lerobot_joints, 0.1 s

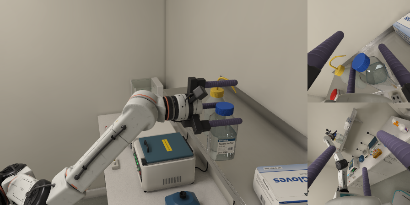R joints 161 -7 -53 116 151 -140 125, 541 -337 1447, 61 79 -7, 75 -61 -26, 116. L joints 109 -18 -126 59 110 -54 163, 804 492 1692, 72 69 -3, 59 -63 -50, 100. Torso joints 833. Camera 983 -189 2014, -48 77 -43, 85 52 -2
{"right_j1.pos": 160.5, "right_j2.pos": -7.3, "right_j3.pos": -53.0, "right_j4.pos": 115.5, "right_j5.pos": 150.7, "right_j6.pos": -140.2, "right_j7.pos": 125.4, "right_grip.pos": 100, "left_j1.pos": 109.5, "left_j2.pos": -18.3, "left_j3.pos": -125.5, "left_j4.pos": 58.9, "left_j5.pos": 110.1, "left_j6.pos": -54.4, "left_j7.pos": 163.4, "left_grip.pos": 86, "t1.pos": 833.2}

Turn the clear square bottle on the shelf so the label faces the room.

{"right_j1.pos": 160.5, "right_j2.pos": -7.3, "right_j3.pos": -53.0, "right_j4.pos": 115.5, "right_j5.pos": 150.7, "right_j6.pos": -140.2, "right_j7.pos": 125.4, "right_grip.pos": 100, "left_j1.pos": 108.7, "left_j2.pos": -18.9, "left_j3.pos": -125.4, "left_j4.pos": 60.9, "left_j5.pos": 109.7, "left_j6.pos": -54.0, "left_j7.pos": 163.3, "left_grip.pos": 86, "t1.pos": 833.3}
